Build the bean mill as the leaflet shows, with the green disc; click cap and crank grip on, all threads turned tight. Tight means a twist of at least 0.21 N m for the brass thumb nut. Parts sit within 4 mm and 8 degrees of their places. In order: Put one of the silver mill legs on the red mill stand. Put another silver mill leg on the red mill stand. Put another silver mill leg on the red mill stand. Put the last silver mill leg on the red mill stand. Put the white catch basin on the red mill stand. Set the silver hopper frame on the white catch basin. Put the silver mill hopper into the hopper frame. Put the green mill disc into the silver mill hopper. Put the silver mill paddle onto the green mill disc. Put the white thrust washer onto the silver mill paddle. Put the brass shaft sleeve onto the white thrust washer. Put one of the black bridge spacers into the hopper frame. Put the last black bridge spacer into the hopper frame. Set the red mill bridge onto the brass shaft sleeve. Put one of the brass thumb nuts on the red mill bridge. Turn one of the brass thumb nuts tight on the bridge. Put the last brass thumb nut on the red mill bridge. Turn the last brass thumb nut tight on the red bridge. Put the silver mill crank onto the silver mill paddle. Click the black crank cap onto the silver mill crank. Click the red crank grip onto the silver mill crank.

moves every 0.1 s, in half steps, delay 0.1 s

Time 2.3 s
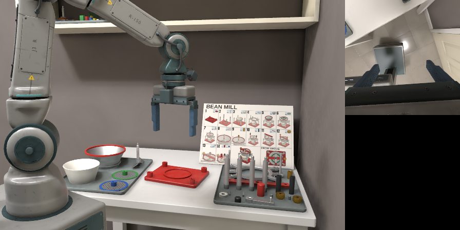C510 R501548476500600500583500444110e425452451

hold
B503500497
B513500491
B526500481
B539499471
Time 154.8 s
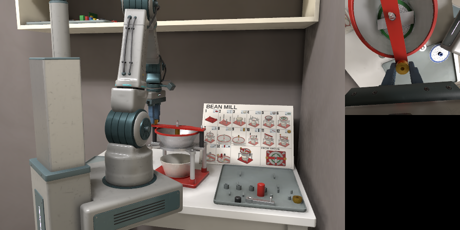C510 R481564591500600500441500419029e474455518

R500498500500600500500
R500500500500576500510
R500498500500542500509
R501500498500510500500
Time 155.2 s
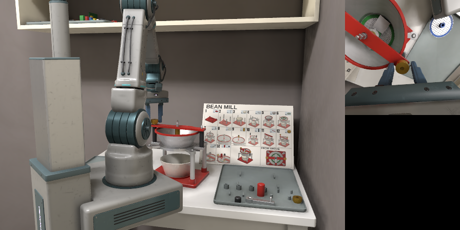C510 R481564591500600500405500470039e472455518

R501500498500456500500
R499500497500410500500
R500500500500384500500
R500500500500380500500
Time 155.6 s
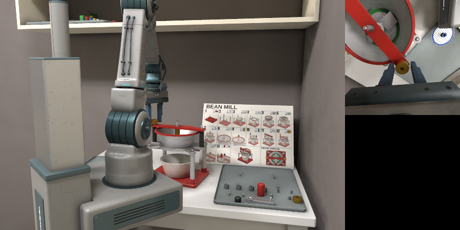C510 R481563591500600500422500437038e473455518

R500500500498380499500
R500500500498380499500
R500500500500378500500
R503500499500378500500
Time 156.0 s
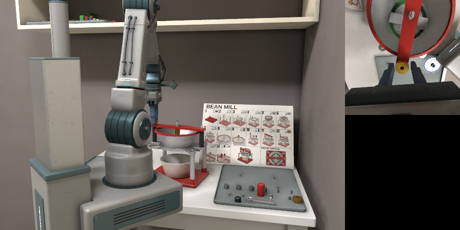C510 R481563591500600500483500401038e474455518

R501500498500380500500
R498500499500380500500
R500500500499380502500
R500500500500378500500
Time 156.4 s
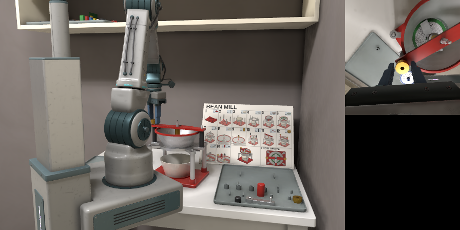C510 R481563591500600500562500421038e476455518

R500500500500378500500
R500500500500380500500e517502498
R501500498498380499500
R503500499498380499500
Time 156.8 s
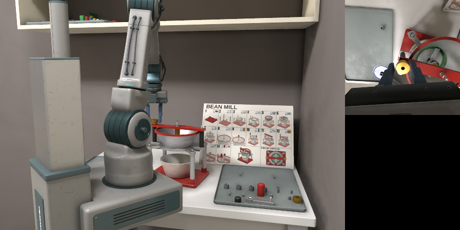C510 R481563591500600500600500503038e478456517

R500500500500380500500
R500500500500380500500
R500500500500378500500
R500500500500378500500
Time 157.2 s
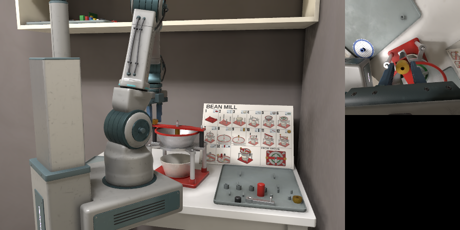C510 R481564591501600500565500576038e481456517

R500500500500380500500
R501500498500380500500
R500500500500380500500e528504499
R500500500500380500500
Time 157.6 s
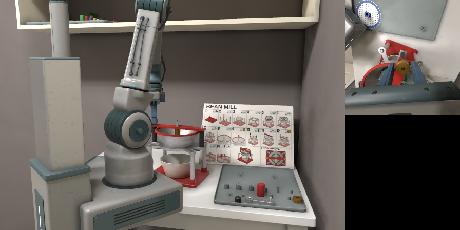C510 R481563591501600500487500599038e484456517

R500500500499380502500
R500500500498386499500
R500500500500426500500
R500500500500468500500
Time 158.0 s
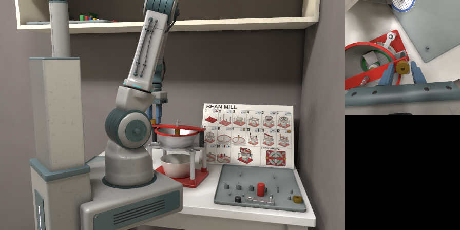C510 R481563591501600500420501560038e490458517

hold
hold
hold
R501500498500502500481
hold
